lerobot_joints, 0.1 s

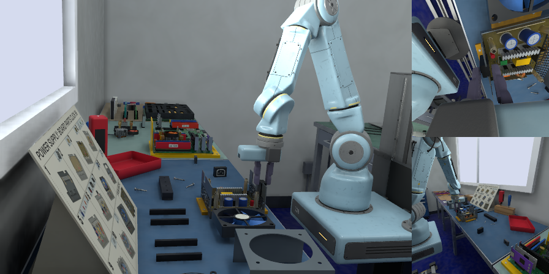R joints 29 17 56 140 -37 38 -50, 350 107 88, 2 0 -100, 100 -1 2, 19. Torso joints 457. Base. Camera 693 1067 411, -18 -96 -21, -98 17 6
{"j1.pos": 28.7, "j2.pos": 16.9, "j3.pos": 56.4, "j4.pos": 139.7, "j5.pos": -37.2, "j6.pos": 38.1, "j7.pos": -49.7, "grip.pos": 26, "t1.pos": 457.4, "forward.pos": 0.0, "left.pos": 0.0, "turn_left.pos": 0.0}

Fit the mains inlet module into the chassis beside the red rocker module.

{"j1.pos": 35.0, "j2.pos": 13.4, "j3.pos": 61.0, "j4.pos": 138.2, "j5.pos": -31.8, "j6.pos": 42.0, "j7.pos": -56.8, "grip.pos": 30, "t1.pos": 457.5, "forward.pos": 0.0, "left.pos": 0.2, "turn_left.pos": 0.0}
